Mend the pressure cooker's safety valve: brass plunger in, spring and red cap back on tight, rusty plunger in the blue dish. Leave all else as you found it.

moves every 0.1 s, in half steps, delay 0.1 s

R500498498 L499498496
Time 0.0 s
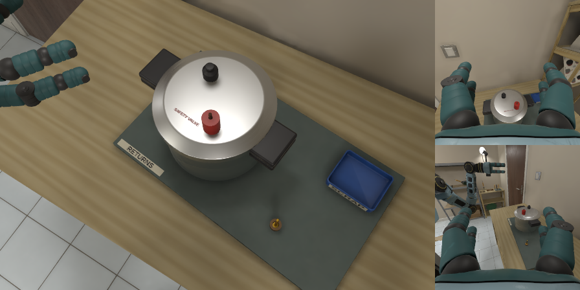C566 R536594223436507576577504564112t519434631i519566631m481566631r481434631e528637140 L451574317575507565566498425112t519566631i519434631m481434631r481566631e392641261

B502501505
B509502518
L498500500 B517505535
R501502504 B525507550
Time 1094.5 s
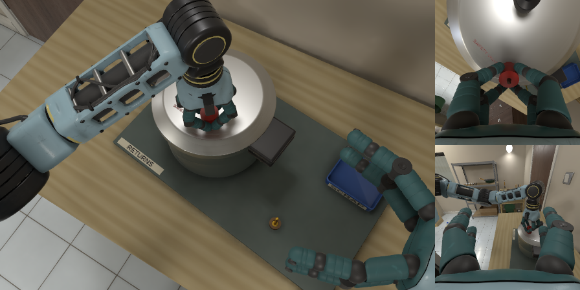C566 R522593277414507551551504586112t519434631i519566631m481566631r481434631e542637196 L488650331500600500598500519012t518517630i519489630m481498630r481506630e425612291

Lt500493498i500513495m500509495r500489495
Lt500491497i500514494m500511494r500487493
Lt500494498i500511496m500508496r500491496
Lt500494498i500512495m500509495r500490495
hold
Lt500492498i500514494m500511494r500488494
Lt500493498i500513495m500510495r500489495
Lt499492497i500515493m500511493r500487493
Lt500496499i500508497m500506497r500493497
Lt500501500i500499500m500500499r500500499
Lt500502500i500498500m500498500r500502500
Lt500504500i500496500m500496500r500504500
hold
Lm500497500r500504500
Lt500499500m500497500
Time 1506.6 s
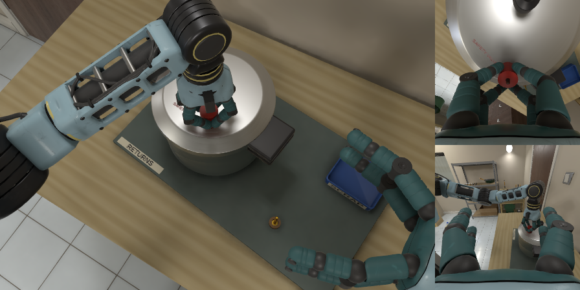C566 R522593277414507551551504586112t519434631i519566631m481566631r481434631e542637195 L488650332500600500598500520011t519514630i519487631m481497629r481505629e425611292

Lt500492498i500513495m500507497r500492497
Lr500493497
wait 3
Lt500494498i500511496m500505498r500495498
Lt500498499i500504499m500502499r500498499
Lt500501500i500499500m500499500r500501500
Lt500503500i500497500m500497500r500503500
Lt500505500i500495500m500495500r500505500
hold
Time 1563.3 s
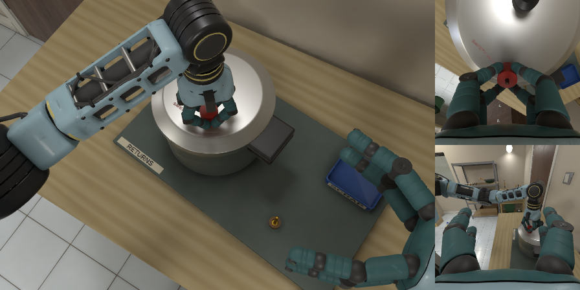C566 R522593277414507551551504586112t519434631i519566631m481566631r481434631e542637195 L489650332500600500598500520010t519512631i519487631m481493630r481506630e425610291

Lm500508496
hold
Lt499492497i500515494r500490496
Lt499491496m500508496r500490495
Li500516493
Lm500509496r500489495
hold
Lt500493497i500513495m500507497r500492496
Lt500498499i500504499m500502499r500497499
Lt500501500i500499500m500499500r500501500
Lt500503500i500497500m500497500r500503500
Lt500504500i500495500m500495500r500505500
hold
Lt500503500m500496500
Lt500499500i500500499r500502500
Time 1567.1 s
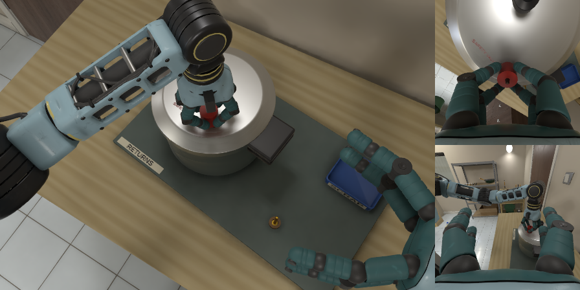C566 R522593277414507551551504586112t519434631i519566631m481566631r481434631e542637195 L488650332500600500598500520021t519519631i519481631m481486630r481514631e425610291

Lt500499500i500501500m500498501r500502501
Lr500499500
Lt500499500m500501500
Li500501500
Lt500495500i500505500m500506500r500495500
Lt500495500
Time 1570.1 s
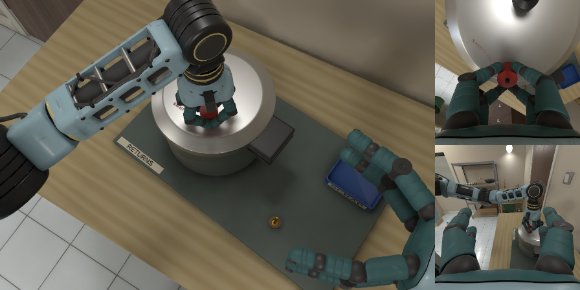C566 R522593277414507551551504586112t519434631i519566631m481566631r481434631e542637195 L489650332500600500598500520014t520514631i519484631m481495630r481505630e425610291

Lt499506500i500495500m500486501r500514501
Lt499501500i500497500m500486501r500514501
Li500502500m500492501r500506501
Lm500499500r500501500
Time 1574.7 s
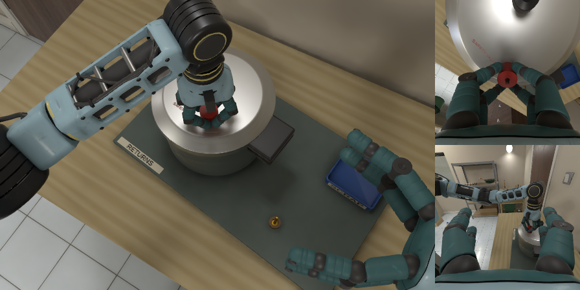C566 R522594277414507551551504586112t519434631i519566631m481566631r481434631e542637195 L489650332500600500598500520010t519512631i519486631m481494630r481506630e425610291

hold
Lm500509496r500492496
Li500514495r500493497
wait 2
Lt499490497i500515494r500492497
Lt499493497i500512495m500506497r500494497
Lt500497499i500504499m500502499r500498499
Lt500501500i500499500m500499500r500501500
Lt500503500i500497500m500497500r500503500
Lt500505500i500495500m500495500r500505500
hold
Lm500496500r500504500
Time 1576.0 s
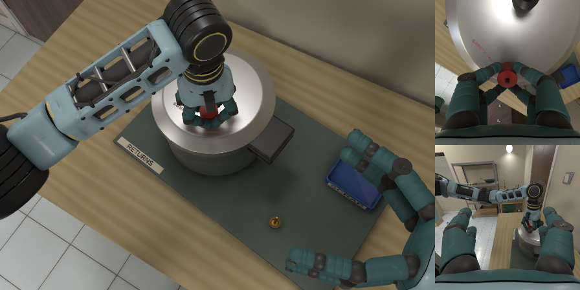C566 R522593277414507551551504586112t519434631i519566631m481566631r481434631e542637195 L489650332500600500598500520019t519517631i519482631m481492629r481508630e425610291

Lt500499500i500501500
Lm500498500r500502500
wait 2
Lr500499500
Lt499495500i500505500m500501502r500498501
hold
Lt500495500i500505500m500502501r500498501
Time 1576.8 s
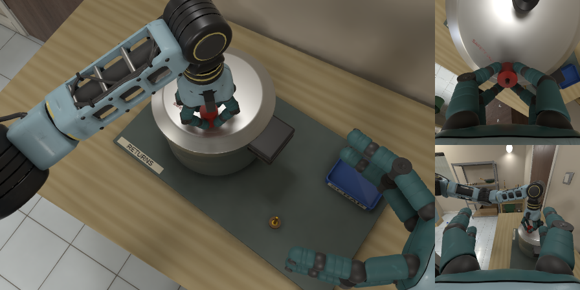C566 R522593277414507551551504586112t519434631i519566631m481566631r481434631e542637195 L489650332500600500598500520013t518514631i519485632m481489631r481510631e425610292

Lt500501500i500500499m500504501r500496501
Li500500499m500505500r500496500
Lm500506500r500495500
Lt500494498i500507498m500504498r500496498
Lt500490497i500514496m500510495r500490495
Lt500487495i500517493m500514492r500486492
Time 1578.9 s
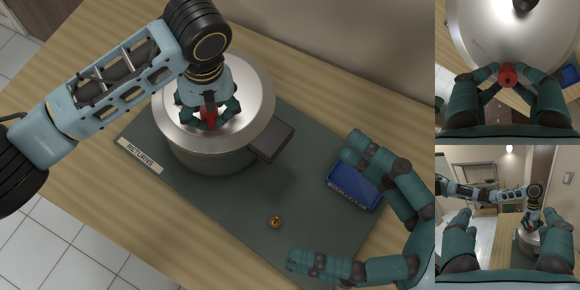C566 R522593277414507551551504586112t519434631i519566631m481566631r481434631e542637195 L488650332500600500598500520024t519520631i519480631m481481631r481519631e425610291

L498498498m500501500r500499500
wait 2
Lt500495500i500506500m500504500r500496500
Lm500504500r500496500
Lt500495500i500506500m500504500r500496500
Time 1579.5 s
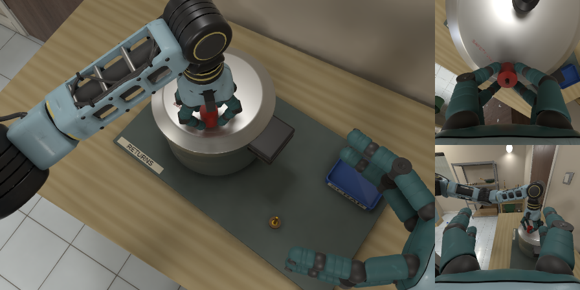C566 R522593277414507551551504586112t519434631i519566631m481566631r481434631e542637195 L489650332500600500598500520015t518516631i519484631m481483631r481516631e425610291

Lt500500499i500500499m500504500r500496500
Li500500499m500504500r500496500
Lm500504500r500496500
Lt500501500m500505500r500496500
Lt500499500i500503499m500502499r500498499
Lt500495498i500510496m500508496r500492496
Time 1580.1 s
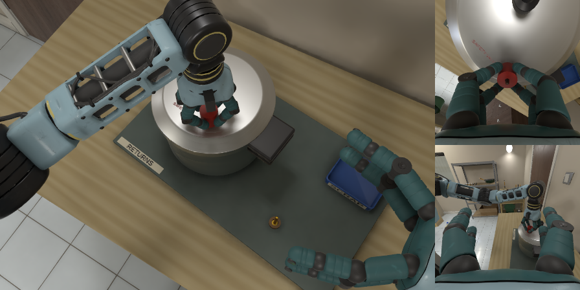C566 R522593277414507551551504586112t519434631i519566631m481566631r481434631e542637195 L488650332500600500598500520014t518515631i519485631m481489631r481511631e425610291

Lt500492497i500514494m500511494r500489494
Li500512495r500490495
Li500512496m500508497r500493497
Lm500507498r500494498
Lm500506498
Li500512495
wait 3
Lt500495498i500509496m500505498r500495498
L498498498500498500500t500498500i500503499m500502500r500498500
L498498498500496500500t500501500i500499500m500499500r500501500
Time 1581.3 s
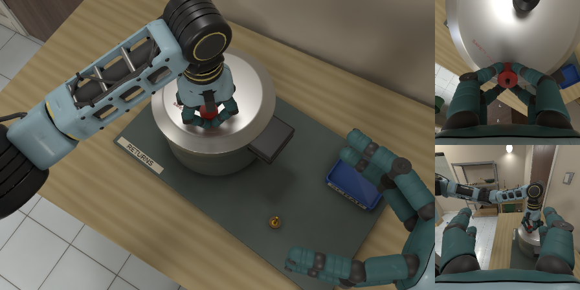C566 R522593277414507551551504586112t519434631i519566631m481566631r481434631e542637195 L488650332500600500598500520011t519514630i519486631m481492630r481507630e425610291

Lt500503500i500497500m500497500r500503500
L498498498500504500500
L498498498500542500500t500502500
L498498500500582500500m500498500r500502500
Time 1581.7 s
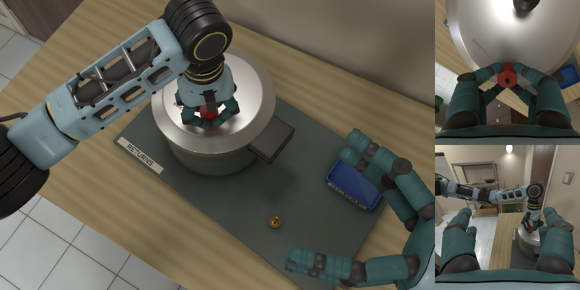C566 R522593277414507551551504586112t519434631i519566631m481566631r481434631e542637195 L489650332500600500599500516017t519517630i519483631m481490630r481510629e425610292

L496498500500614500500t500499500
L496500500500628500500t500498500
L498500498500632500500e493484507
L498500498500634498500
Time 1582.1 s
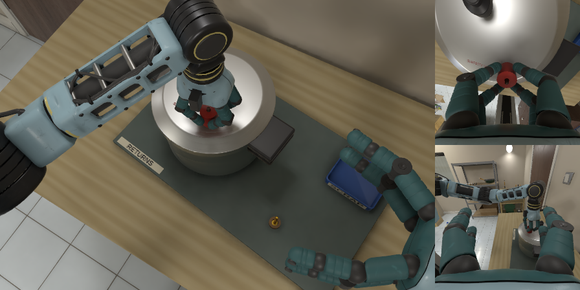C566 R522593277414507551551504586112t519434631i519566631m481566631r481434631e542637195 L488650332499600500587501451016t519515630i519483631m481489630r481511630e424609292

L498498500500634498500m500499500
L498498500500628498500
L500498498500592500500
L500498498500552500500
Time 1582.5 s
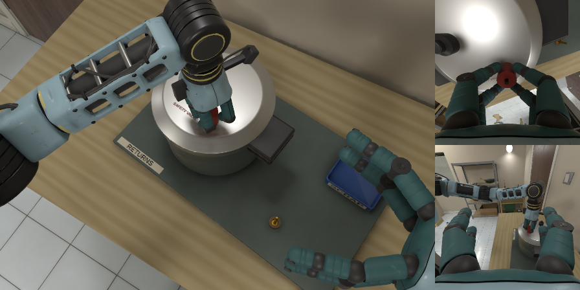C566 R522593277414507551551504586112t519434631i519566631m481566631r481434631e542637196 L488650332500600500536500407016t519515630i519483631m481489629r481511630e423607294

hold
Lt500497501i500504500m500501501r500499501
hold
Lt500497500i500504500m500502501r500498501
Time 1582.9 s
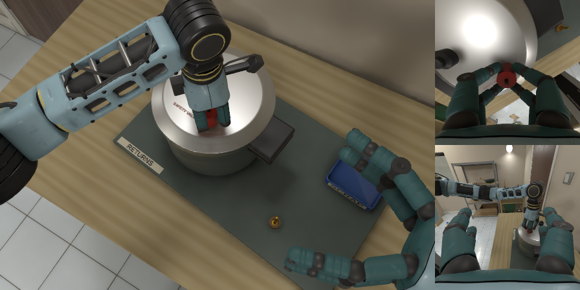C566 R522593277414507551551504586112t519434631i519566631m481566631r481434631e542637196 L488649332500600500527500404012t519513631i519485631m481489630r481511630e423607294

L500500498t500501500i500499500m500503501r500503501
Lm500504501
Lm500505500
Lm500506500
Lt500496499i500507498m500507497r500493498
Lt500491497i500514495m500513494r500486495
Lt500488495i500518492m500518490r500481492
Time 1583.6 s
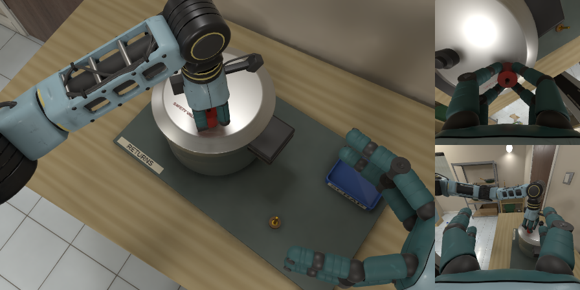C566 R522593277414507551551504586112t519434631i519566631m481566631r481434631e542637196 L488650332500600500527500404010t519513631i519487630m481493631r481510630e423607294

Li500516493r500485493
Lt499489495i500517493r500488494
hold
Lr500490496
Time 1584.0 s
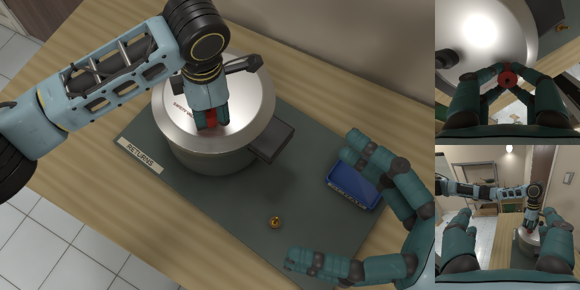C566 R522593277414507551551504586112t519434631i519566631m481566631r481434631e542637196 L488650332500600500527500404008t519512630i519488630m481495630r481506629e423607294

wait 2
L502498496500458500500
L502498496500416500500
L502496496500382500500e509502495
L502496496500370500500
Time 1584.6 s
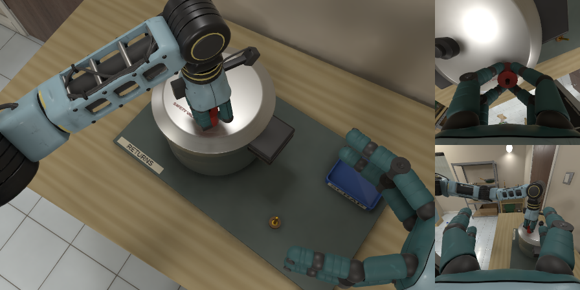C566 R522593277414507551551504586112t519434631i519566631m481566631r481434631e542637196 L488650332500600500558500418008t519512630i519488630m481495630r481506630e423607293

L502494496500366500500
L500494496500366500500
L500494496500364500500
L500492498502372500500i500517492m500514493r500491495
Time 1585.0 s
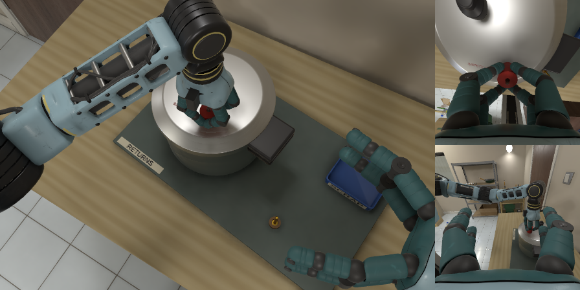C566 R522593277414507551551504586112t519434631i519566631m481566631r481434631e542637196 L488650332500600500598500479008t519512630i519488630m481495630r481506630e424609292

L500492498502406500500
hold
L498492498500478498500
hold
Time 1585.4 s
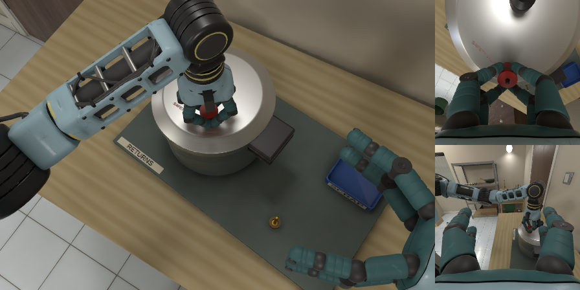C566 R522593277414507551551504586112t519434631i519566631m481566631r481434631e542637196 L488649332500600500598501518008t519512630i519488630m481495630r481506629e425611291

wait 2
L498496498
L498498498
L498500498
hold
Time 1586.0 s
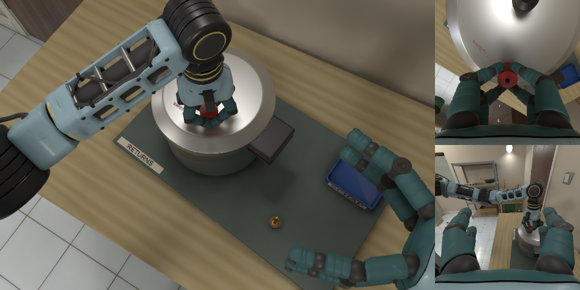C566 R522593277414507551551504586112t519434631i519566631m481566631r481434631e542637195 L488650332500600500598500520008t519512630i519488630m481495630r481506629e425611291

Lt499492497i500513494m500508496r500496498
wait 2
L498498498500498500500m500508497
Lt499494498i500510496m500506498r500497499
L498498498500496500500t500498499i500503499m500502499r500499499
L498498498500494500500t500501500i500499500m500499500r500501500
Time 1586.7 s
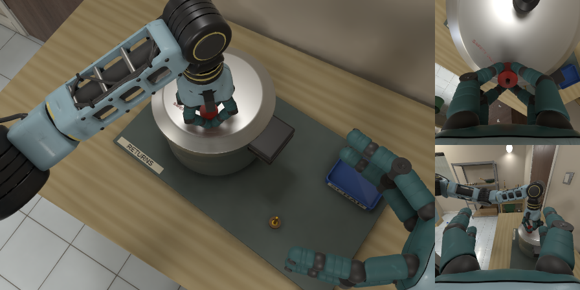C566 R522593277414507551551504586112t519434631i519566631m481566631r481434631e542637196 L488650332500600500598500520009t519513631i519487630m481495631r481507630e425611291

Lt500503500i500497500m500497500r500503500
L498500498500504500500t500504500i500495500m500496499r500505500
L498500498500540500500i500496500e499488506
L498500500500582500500t500502500m500497500r500504500
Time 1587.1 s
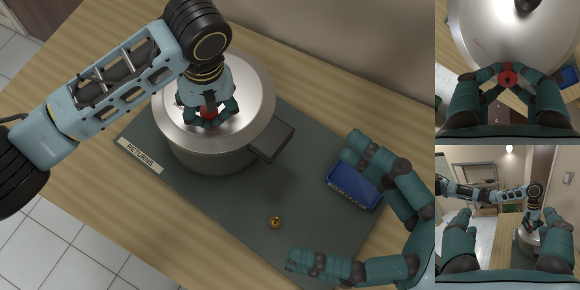C566 R522593277414507551551504586112t519434631i519566631m481566631r481434631e542637196 L489650332500600500598500520017t519516631i519483631m481492630r481510630e425611291

L496498500500612500500t500499500m500497500
L496498500500628500500
L498498498500632500500i500501500m500498500
L498498500500634500500i500502499
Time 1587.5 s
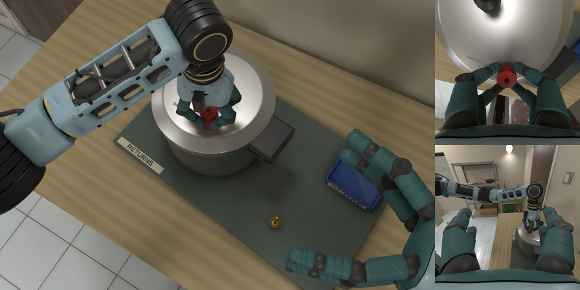C566 R522593277414507551551504586112t519434631i519566631m481566631r481434631e542637196 L488650332500600500592500461018t519516631i519482631m481489630r481513630e424608293

L498498500500634500500i500502500
L498498498500628500500
L498498498500592498500i500501500e493488505
Lm500500501
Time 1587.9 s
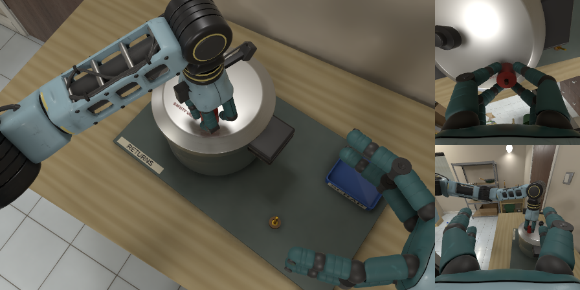C566 R522593277414507551551504586112t519434631i519566631m481566631r481434631e542637196 L488650332499600500542501409016t519516631i519483631m481488630r481513630e423607294

L500498498500520500500
Lt499496500i500504500m500503501r500498501
Lm500504501
Lt499496500m500505500r500498501
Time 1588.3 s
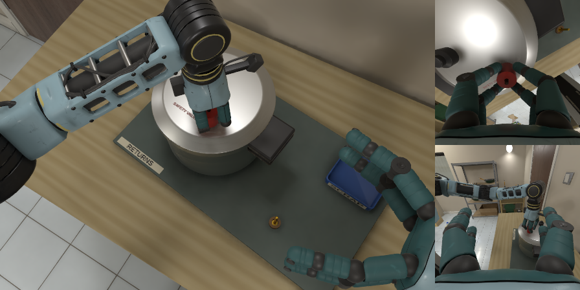C566 R522593277414507551551504586112t519434631i519566631m481566631r481434631e542637196 L488649332500600500528501404013t519514631i519484631m481489631r481512630e423606294

Lt500501501i500498501m500506500r500497501
Lt500501500i500498500m500506499r500496500
Lt500496498i500505498m500506497r500497498
Lt500491496i500513495m500513493r500491495
Lt500488495i500518493m500519490r500485492
Lr500485492
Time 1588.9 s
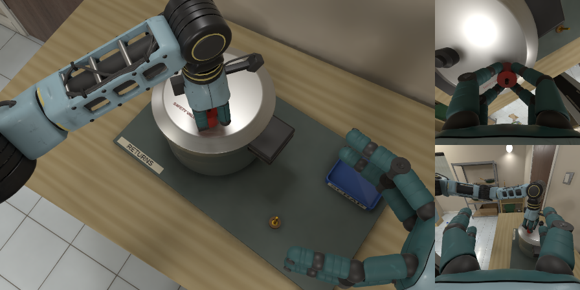C566 R522593277414507551551504586112t519434631i519566631m481566631r481434631e542637196 L488650332499600500528501404009t519512630i519487630m481492631r481509630e423606294

L500498496r500486493
L500498496r500488495
Lt499490496m500516492
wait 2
L500498496498458498500
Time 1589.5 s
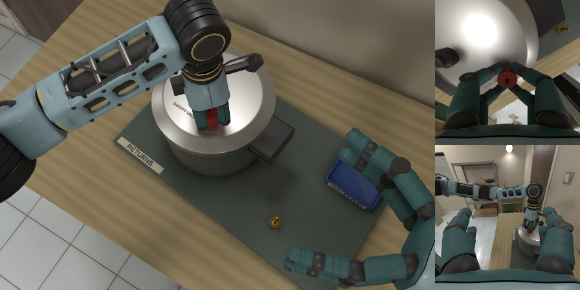C566 R522593277414507551551504586112t519434631i519566631m481566631r481434631e542637195 L488650332500600500528501404007t519511630i519488630m481494631r481507629e423606294

L500498496500416498500
L500498496500384500500
L500496496500372500500
L500496496500368500500
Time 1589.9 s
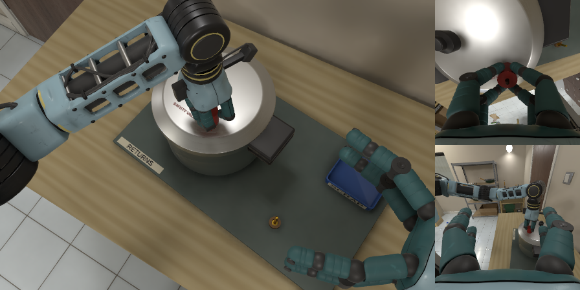C566 R522593277414507551551504586112t519434631i519566631m481566631r481434631e542637195 L488650332500600500566500425007t519511630i519488630m481494631r481507629e423608293

L500494496500366500500e511504495
L500494498500366500500
L498496498500372500500
L498496498500408500500
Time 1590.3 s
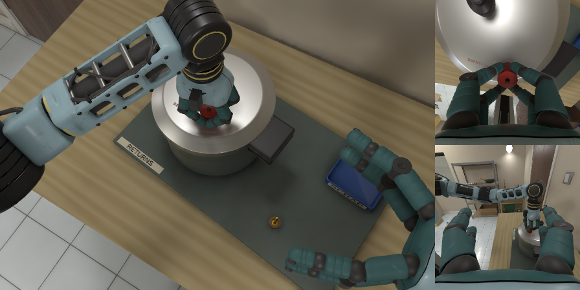C566 R522593277414507551551504586112t519434631i519566631m481566631r481434631e542637196 L489649332500600500599500490008t519511630i519488630m481494631r481507629e425609292

hold
hold
L498500498500494500500t499492497i501513495m501512494r501491496
Lt499493497i501510496m501510495r501494497
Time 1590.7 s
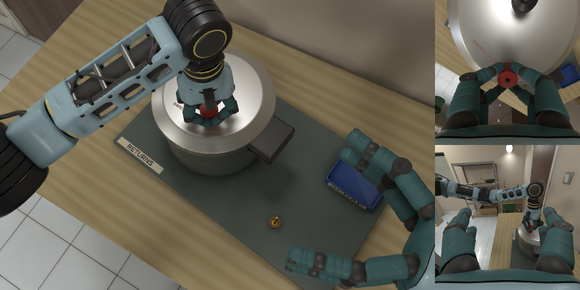C566 R522593277414507551551504586112t519434631i519566631m481566631r481434631e542637196 L489649332500600500598500520008t519511630i519488630m481494631r481507629e425610292

Li501510496m501510495r501494497
Li501510496m501510495r501494497
L498490498i501510496m501509496r501493497
L498476498
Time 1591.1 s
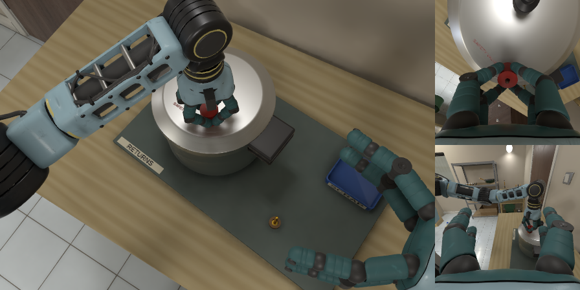C566 R522593277414507551551504586112t519434631i519566631m481566631r481434631e542637196 L489649332500600500598500521008t519512630i519487630m481494631r481508630e425610292

L498458498
L496444496
R496500500498500498500t500512500i500488500m500488500r500512500 L496432498
R494502503497502494500 L496426500
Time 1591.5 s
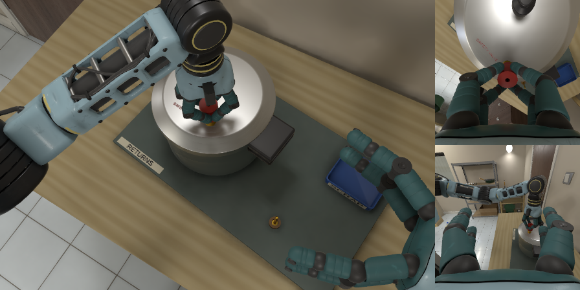C566 R522593277414507551551504586112t519435631i519565631m481565631r481435631e542637196 L489642332500600500598500521008t519512630i519487630m481494631r481508630e426607293

R487506511491506487500t500511500i500489500m500489500r500511500 L485434511
R480512520486510479500t500510499i500490499m500490499r500510499 L467448531
R473516530483512472500t500511500i500490500m500490500r500510500 L444466557i501511495m501509495r501493497
R468520535479514468500t500511500i500489500m500489500r500511500 L424480579i501511495m501509495r501493497
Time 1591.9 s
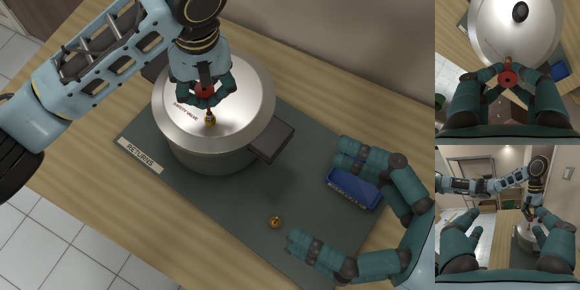C566 R520595279417516553554505584083t519451631i519550631m481550631r481450631e544635196 L486632335500600500598500521008t519512630i519487630m481494631r481508630e425601294

R466520537477516466500t500512500i500489500m500489500r500511500 L415490590i501511496m501509496r501493497
R466522539475518463500t500511500i500489500m500489500r500511500 L411494590t499492497i501511496m501510496r501492497
R466522539477518464500t500512500i500489500m500489500r500511500 L424494577t499490496i501513494m501512494r501491495
R466524539477518464500t500512500i500488500m500488500r500512500 L440494558t499489496i501515493m501514493r501489495
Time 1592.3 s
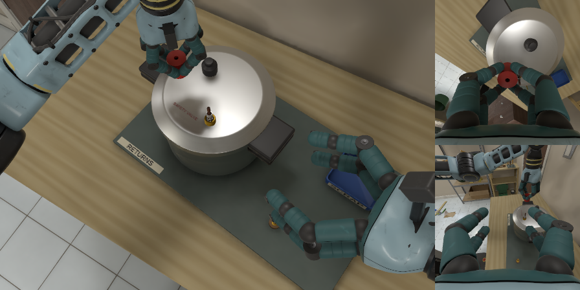C566 R515599286426539556562505579057t519465631i519538631m481538631r481462631e547629200 L473631350500600499598500521008t519512630i519487630m481494631r481507629e422596297

R464526541477518464500t500512500i500488500m500488500r500512500 L460496536i501516493m501515493r501489495
R464526543477518464500t500511500i500488500m500488500r500512500 L478498518i501516493m501514493r501489495
R461530546477520464500t500506500i500488500m500488500r500512500e488456557 Lt498491496i502513494m502512494r502492496
R459532552477522464500t500504500i500494500m500494500r500506500e480456562 Lt498493497i502510496m502509496r502494498
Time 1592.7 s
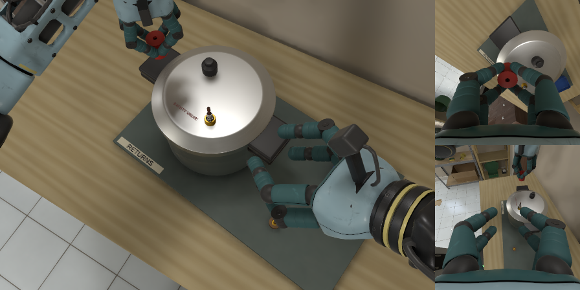C566 R510604293442559555570501572029t519480631i519524632m481524632r481476632e548622208 L467630356500600499598500521007t519511630i519488630m481494631r481507629e422593297

R454538558477522464500t500503499i500496499m500496499r500504499e469456567 L498498496502500500500i502510496m502509496r502494498
R449544565477524464500t500501500 Li502510496m502509496r502494498
R444552575479524466500i500498500m500498500r500502500 L498498496t499492497i502510496m502509496r502493497
R440560585483524470500i500499500m500499500r500501500 Li502510496m502509496r502493497
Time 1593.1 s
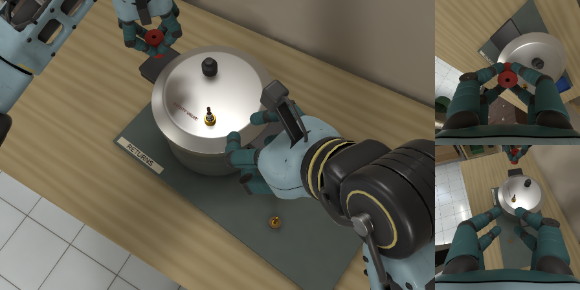C566 R503611304462576552577496563020t519482631i519519631m481519631r481481631e542615219 L467630357500600500598500521008t519512630i519488630m481494631r481508630e421593297

R439568590488524479500 Li502510496m502509496r502493497
R441574593495522487500 Li502510496m502509496r502493497
R447578591504518500500 Li502510496m502509496r502494497
R453580586515514513500e440524520 Li502510496m502509496r502494497
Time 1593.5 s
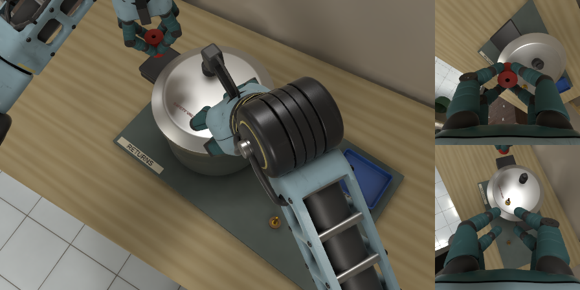C566 R494623319477584550584492554020t519482631i519518631m481518631r481482631e531611228 L467630357500600500598500521008t519512630i519487630m481494631r481508630e421593297

R465574575522508522500e453540503 Li502510496m502509496r502494497
R474562558527504529500 Li502511496m502509496r502494498
R486546541526500527500 Li502511496m502509496r502494498
R493532525522500522500 Li502511496m502509496r502494498
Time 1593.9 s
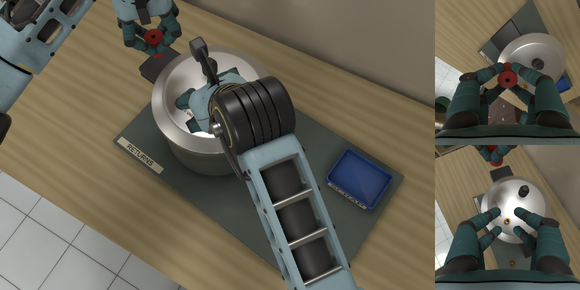C566 R488634332470575559587496549020t519482631i519518631m481518631r481482631e525617228 L467630357500600500598500521008t519512630i519487630m481494631r481508630e421593297

R497520514515500515500 Li502511495m502509496r502494497
R500512504509500509500 Li502511495m502509496r502494497
R500504500 Li502511495m502509496r502494497
Li502511496m502509496r502494498
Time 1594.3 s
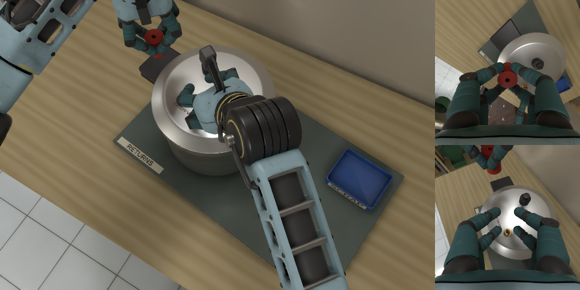C566 R488638335464568564587500549020t519482631i519518631m481518631r481482631e525620227 L467630357500600500598500521008t519512630i519488630m481494631r481508630e421593297

Li502510496m502509496r502494498
Li502510496m502509496r502494498
Li502511495m502509496r502494497
Li502511495m502509496r502494497
R501498494 L501498492i502511496m502509496r502494497
R499496492 Li502511496m502509496r502494498
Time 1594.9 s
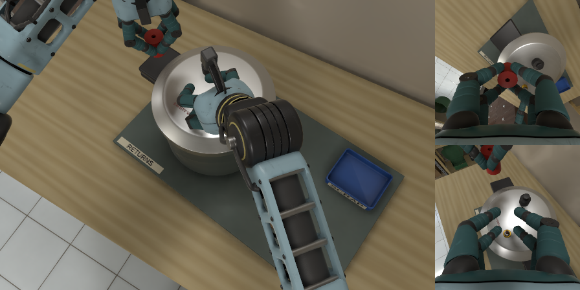C566 R487638335464567565587500549020t519482631i519518631m481518631r481482631e525620227 L467630357500600500598500521008t519512630i519488630m481494631r481508630e421593297

L501498492i502511496m502509496r502494498
Li502511496m502509496r502494498
L501500494i502511495m502509496r502494497
Li502511495m502509496r502494497
Li502511495m502509496r502494497
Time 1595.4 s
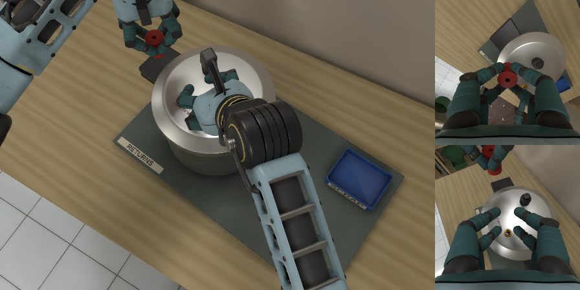C566 R487637334464567565587500549020t519482631i519518631m481518631r481482631e525620226 L467630356500600500598500521008t519512630i519487630m481494631r481508630e421593297

Li502511496m502509496r502494498
R500508498 Li502511496m502509496r502494498
R500520498 Li502511496m502509496r502494498
R500536498 Li502511495m502509496r502494497
